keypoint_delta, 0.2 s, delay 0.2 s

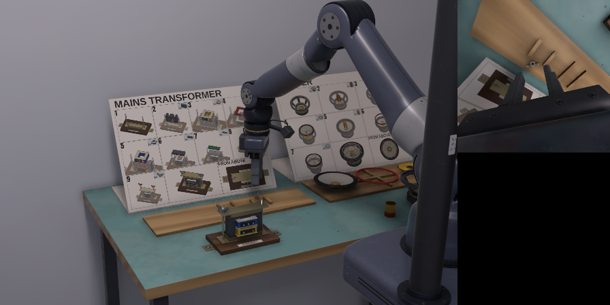R 70 618 1554, 0 100 0, -20 0 -98, 37. Base. Camera 689, 0 33 94, 100 0 0

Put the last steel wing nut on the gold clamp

R500512500505500501498501503 B500500500
